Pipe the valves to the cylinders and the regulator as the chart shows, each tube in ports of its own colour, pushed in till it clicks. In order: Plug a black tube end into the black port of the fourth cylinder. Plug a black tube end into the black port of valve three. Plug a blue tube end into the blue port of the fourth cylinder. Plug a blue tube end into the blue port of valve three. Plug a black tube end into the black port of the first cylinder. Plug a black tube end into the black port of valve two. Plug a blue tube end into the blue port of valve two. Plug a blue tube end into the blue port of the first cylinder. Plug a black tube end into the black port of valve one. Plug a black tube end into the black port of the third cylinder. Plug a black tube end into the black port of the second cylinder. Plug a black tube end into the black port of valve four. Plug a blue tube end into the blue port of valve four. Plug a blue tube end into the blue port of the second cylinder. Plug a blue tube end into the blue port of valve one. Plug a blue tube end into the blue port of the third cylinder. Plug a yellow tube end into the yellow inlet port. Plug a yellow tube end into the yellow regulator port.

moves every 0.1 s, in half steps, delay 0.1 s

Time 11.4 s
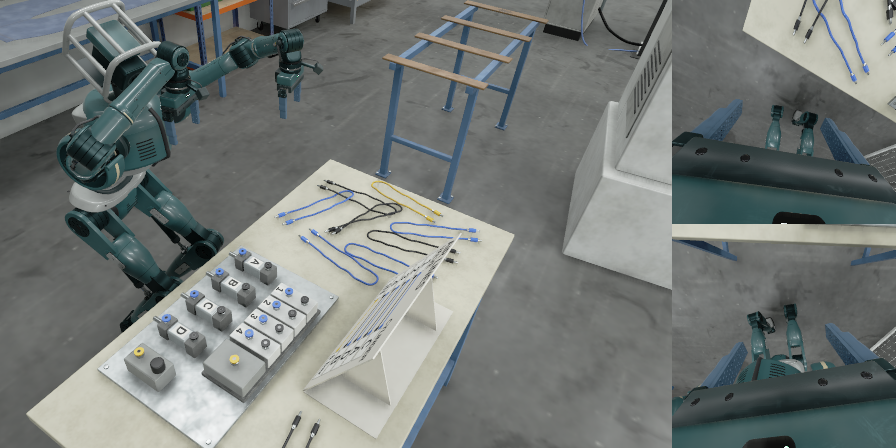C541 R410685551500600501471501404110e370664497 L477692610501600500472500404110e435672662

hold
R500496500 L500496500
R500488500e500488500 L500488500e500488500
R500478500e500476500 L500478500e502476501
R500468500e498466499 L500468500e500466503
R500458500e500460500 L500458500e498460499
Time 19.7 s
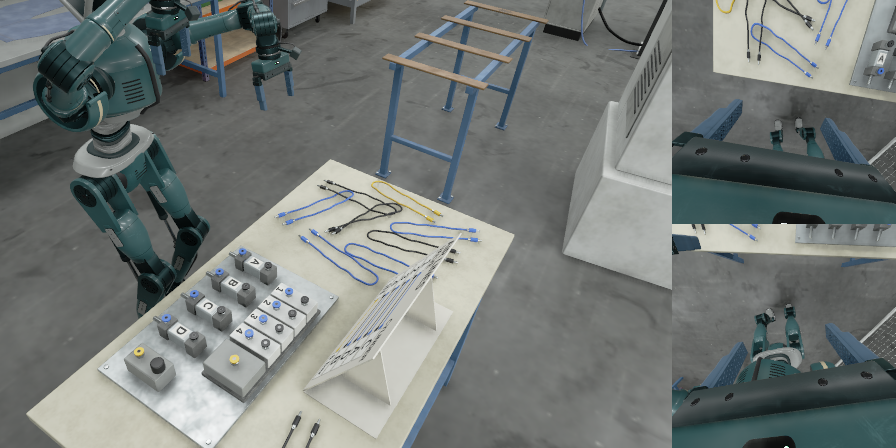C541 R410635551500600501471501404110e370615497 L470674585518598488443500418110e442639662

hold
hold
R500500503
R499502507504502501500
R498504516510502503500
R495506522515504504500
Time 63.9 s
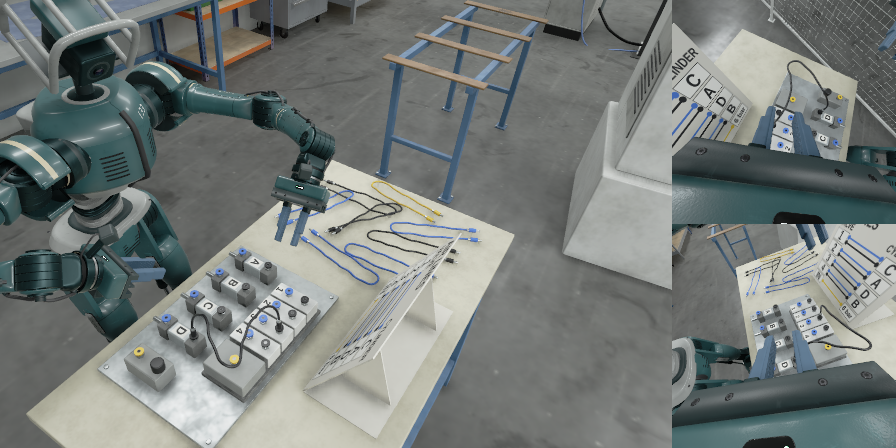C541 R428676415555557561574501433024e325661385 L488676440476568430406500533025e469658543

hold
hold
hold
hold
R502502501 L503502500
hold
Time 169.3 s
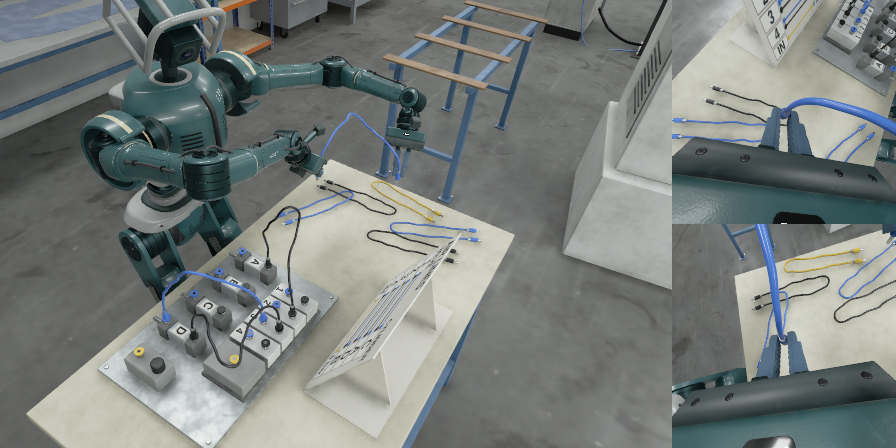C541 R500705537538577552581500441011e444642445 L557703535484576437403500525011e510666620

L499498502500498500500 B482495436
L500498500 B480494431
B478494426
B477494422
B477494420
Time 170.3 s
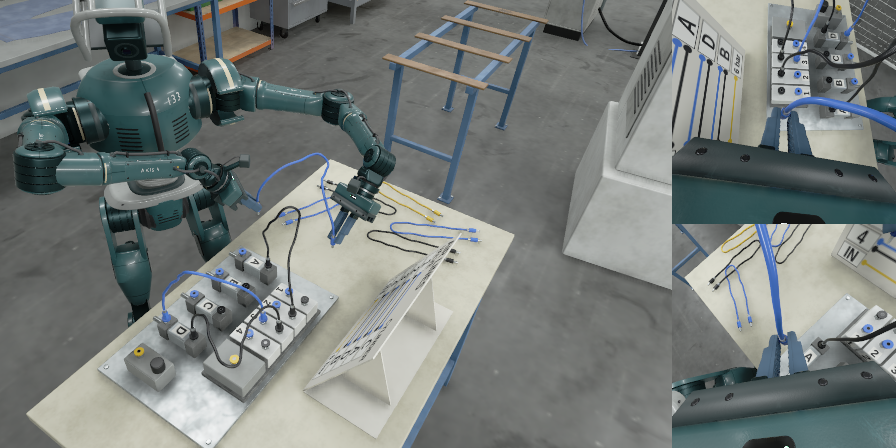C541 R460705496559577525538500408011e364642448 L508703465454576455430500571011e512666562

B484495444
B486496452
B489497462
B492498472
B496498484
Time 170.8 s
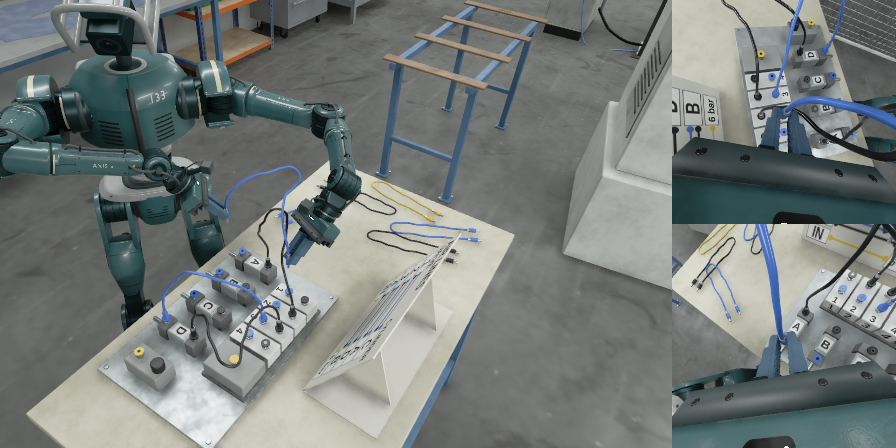C541 R444705489563577514522500403011e341642457 L486703450447577463443500582011e506666545

hold
hold
hold
hold
hold
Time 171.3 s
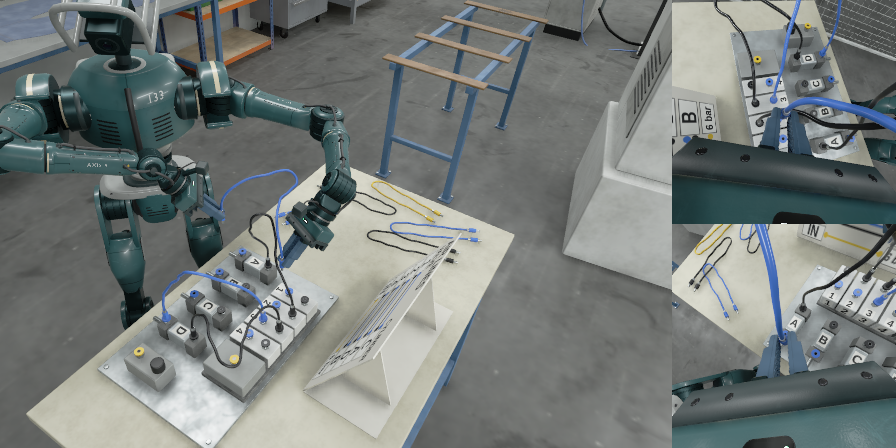C541 R443705489563577514521500402011e340642457 L485703449447576463443500582011e506666544

hold
hold
hold
hold
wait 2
R509514505 L497514500
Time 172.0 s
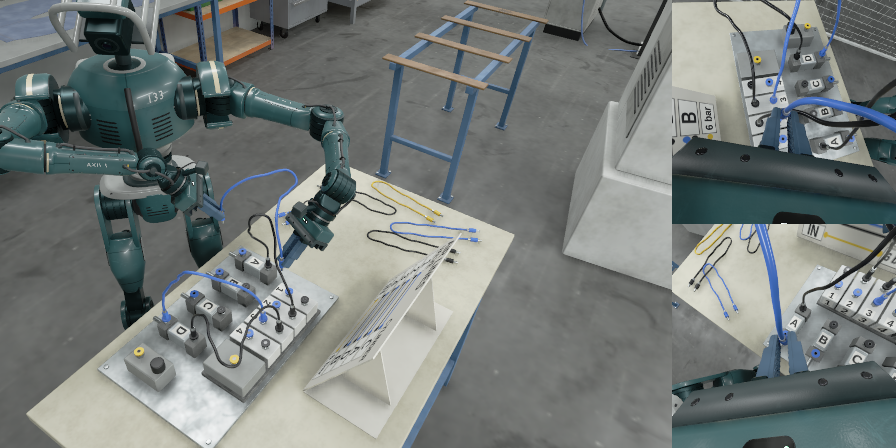C541 R443705489563577514521500402011e340642457 L485703449447576463443500583011e506666544

R518530509500498500500 L497534500502498501500
R532554518500496500500 L494562501502496501500
R542572521501494498500 L490580500500496500500
R539578518 L488582498
R530568514500498497500e542538511 L488572496500498500500
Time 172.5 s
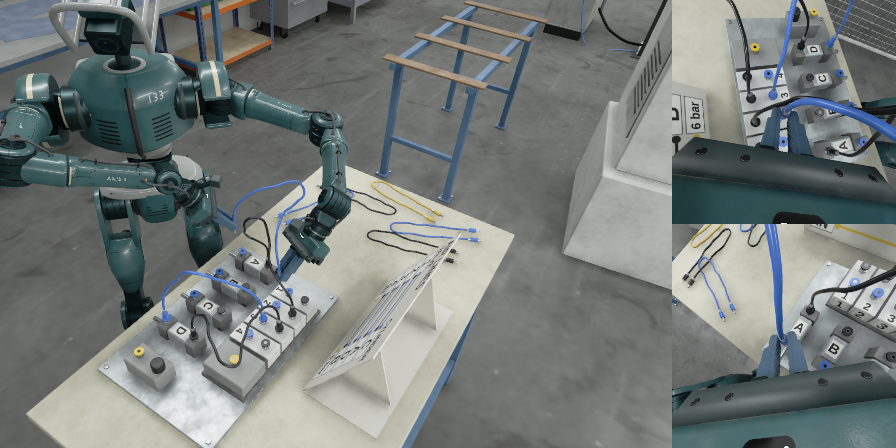C541 R451720493562576517525501403011e351653459 L483719449447576463442500581011e505672544

R518550507e525526507 L489552494
R510530503 L493532497
R504516501 L497516498
hold
L500500500
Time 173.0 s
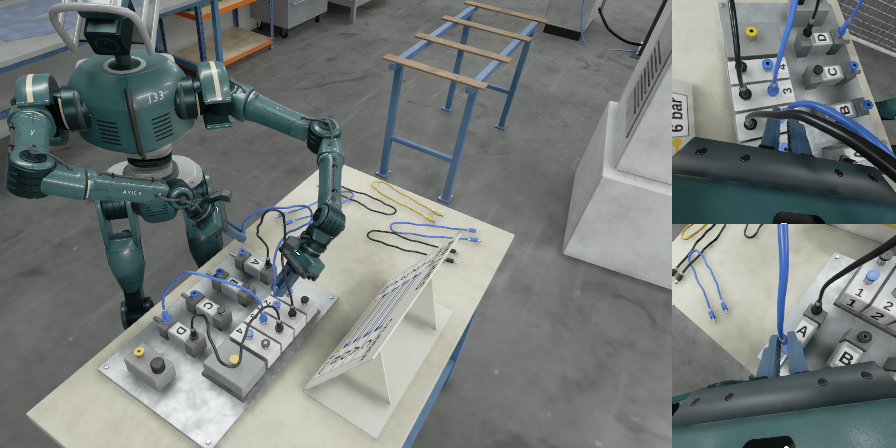C541 R454728494563576517525500403011e355657460 L482727448448576462441500581011e504676543

hold
hold
hold
R494510498 L501506498
R491520495 L501512498
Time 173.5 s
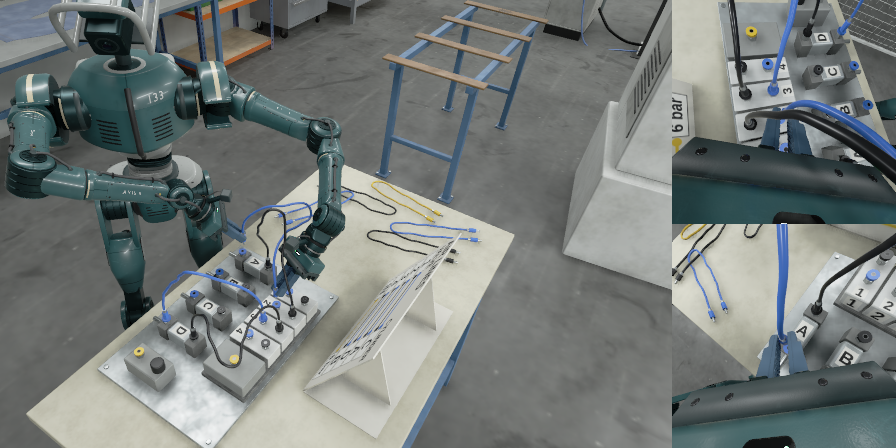C541 R454729494563576516525500403011e355657460 L482727448448576462441500581011e504676543

R493526497 L500520497499500502500e498502496
R495526496 L501522498
R498524499 L501520498
R498516499 L500516500
R500508500499500502500
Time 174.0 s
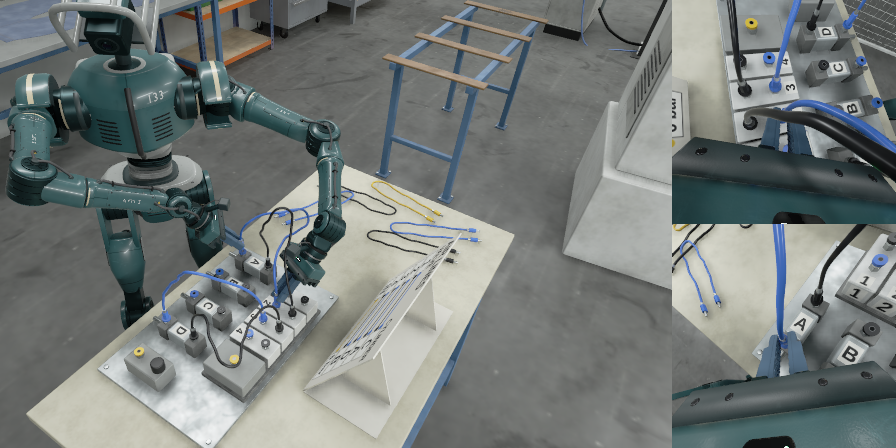C541 R453735494563576517525500403011e354662459 L482732448447576462441500581011e504677542

R498506499 L500506500
hold
hold
R498510499 L500512500
R498518499 L500518500
R498524499 L500524500
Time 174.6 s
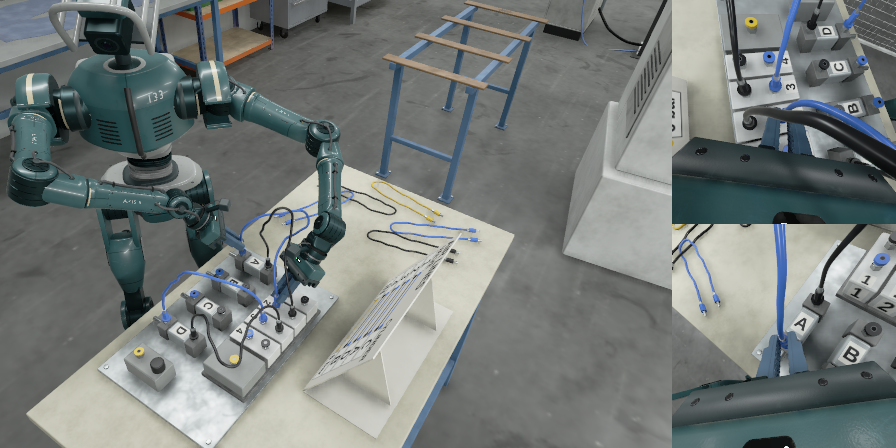C541 R453736494563576516525500403011e355663459 L482733448447576461441500581011e504678542

R498524499 L500528500501500498500
R498526499 L500530500
R498526499 L500526500
R498518499 L500520500
R498512499 L500514500
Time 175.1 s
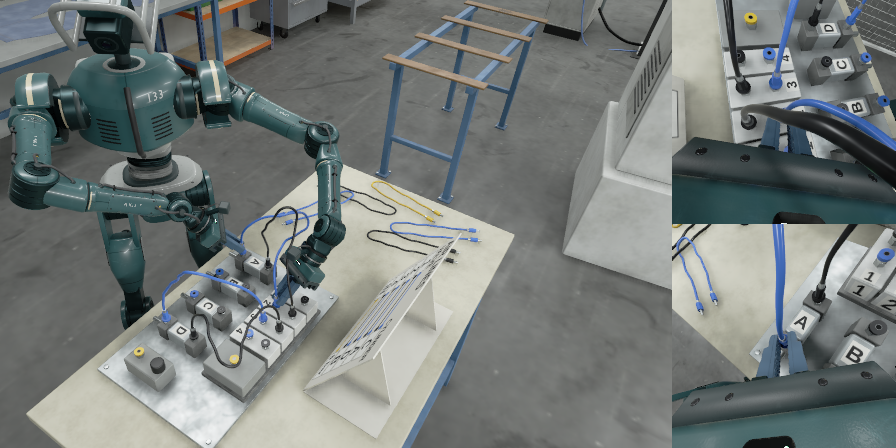C541 R453738494564575516526499403011e354665459 L482735448447575461441501581011e503679542

R497504498 L500506500
R497498498 L500500500
R497496498
L500498500
hold
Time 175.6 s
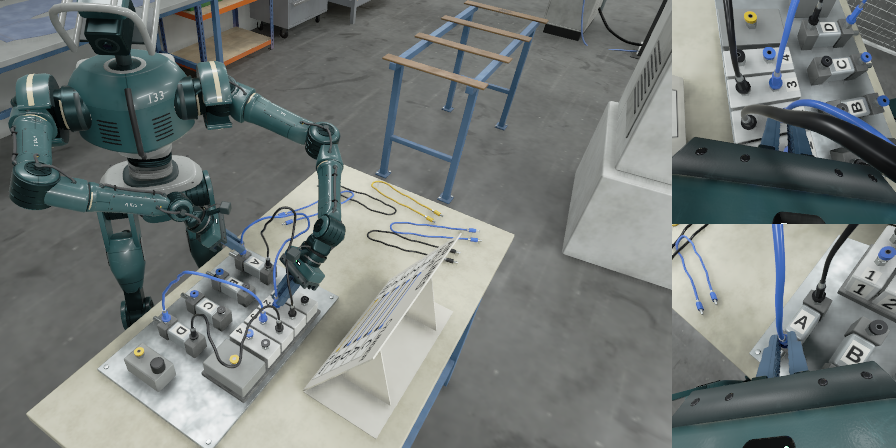C541 R453738494563576517526500403011e355664459 L482735448447576462441500581011e504679542

hold
hold
R500500500500500500500
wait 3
R500500500500500500515 L500498500500500500515
R500500500500500500513 L500498500500500500513
hold
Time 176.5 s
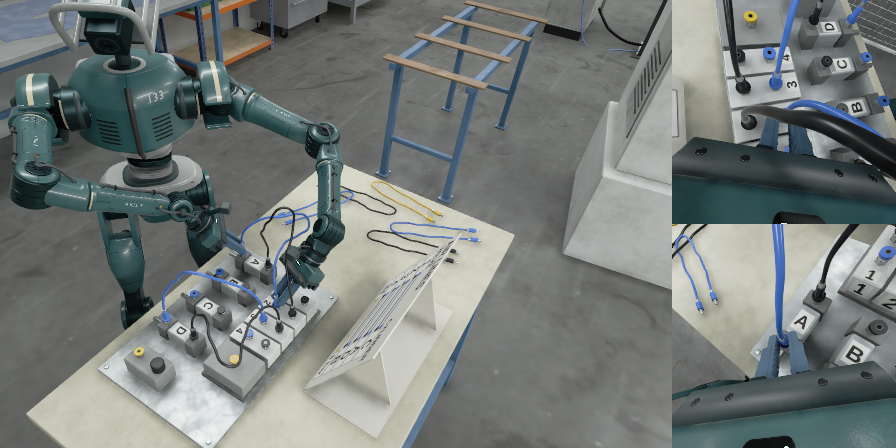C541 R453738494563576517526500403023e355664460 L482734447448576462441500581023e504678542

hold
R500500500
R493490499 L506494505
R484478495 L513484510
R476454491 L523456516
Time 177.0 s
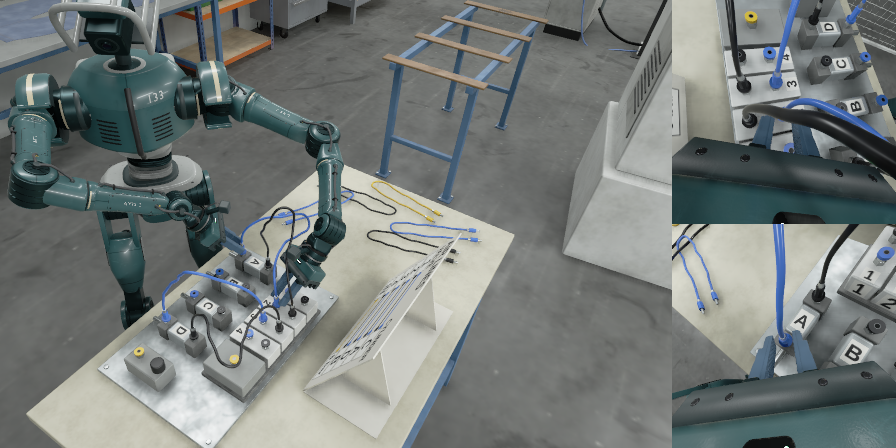C541 R451735493563576517526500403024e353662459 L483733449448576462441500581024e504678543

R473426492501500496500 L533430523500498500500
R481396498502502491500e461440492 L536400526500496500500
R496376502503502490500e466432498 L533380523499496502500
R505368504504502488500e472436503 L529372521499494502500
R507368503503502487500e471442505 L528374520499494502500
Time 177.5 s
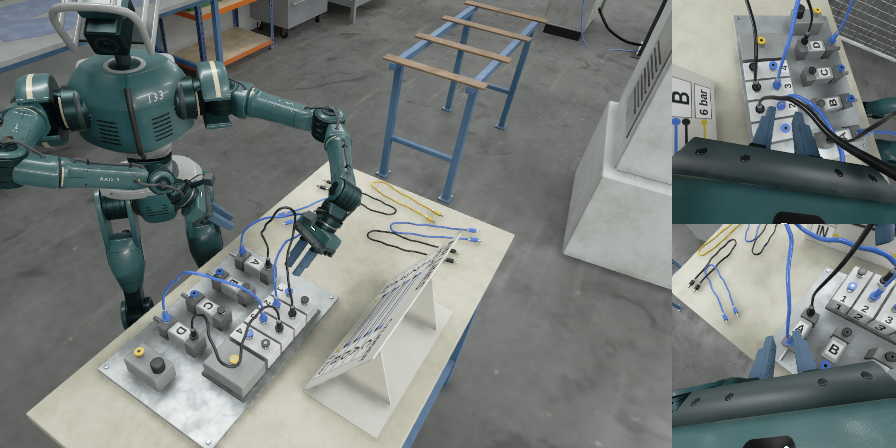C541 R448707492569571517524500403024e343647457 L492706455449575459438501578024e508668551

R507372503503500487500e477452507 L525378520500496500500
R507376503504500488500e478458508 L526382518500496500500
R507398503503502490500 L522402515499496502500
R506428502501502493500 L515432510500496503500
R504462501501500496500 L507464503
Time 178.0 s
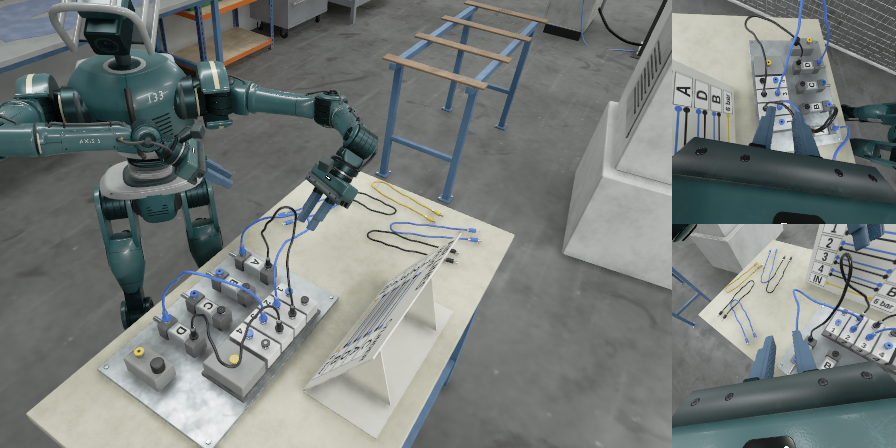C541 R450678493575564517522500403024e338636459 L498678459450575456435500576024e508660553

R503486500 L503486500
hold
R500500500
hold
hold
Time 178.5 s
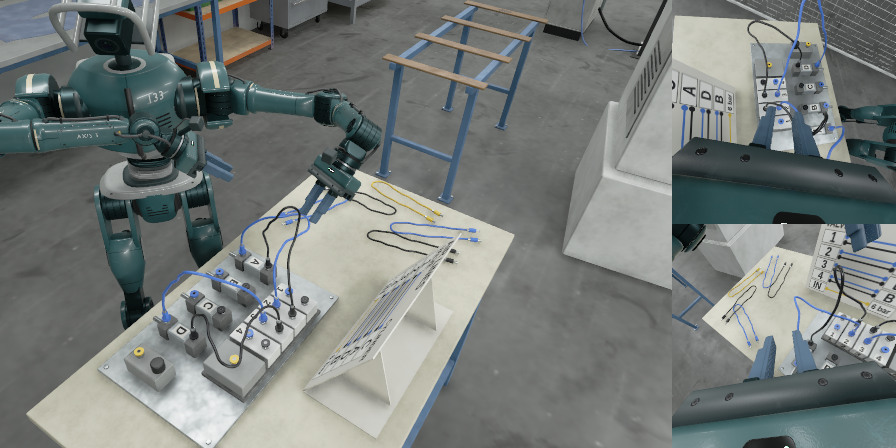C541 R450676493576563518523500403024e338636459 L498676460450575457435500576024e508659552

hold
hold
hold
B502502507
B505505520
B509509536
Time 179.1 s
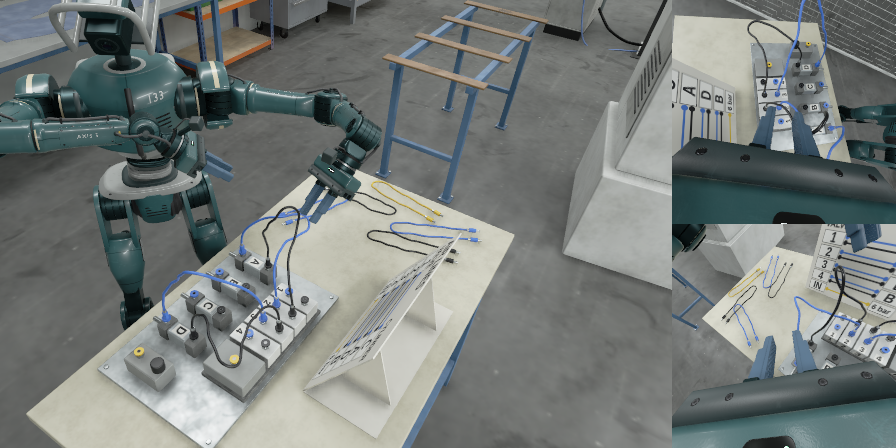C541 R451676494576563519524500403024e341636457 L500676461450575456434500575024e509659555

B513513551
B516516562
B517517568
B517518569
L499500502 B516517566
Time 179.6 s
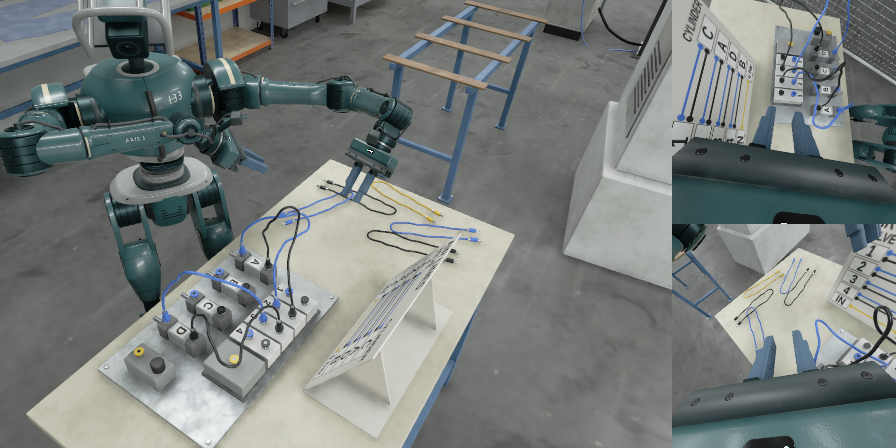C541 R474676507570563534544500410024e376636448 L528676485461575446419500559024e518659581

B514515558
B512511547
B509508533
B504504516
hold
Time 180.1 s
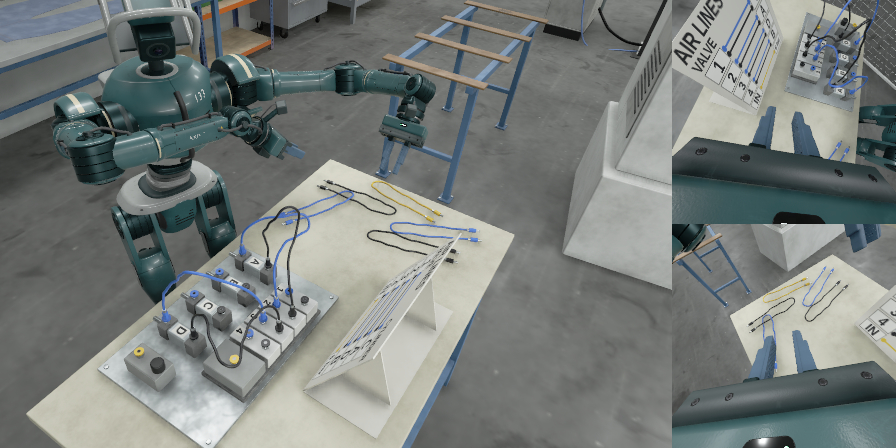C541 R491676522563563546559500419024e401636447 L548676511471575440410500544024e520659600

hold
hold
hold
hold
hold
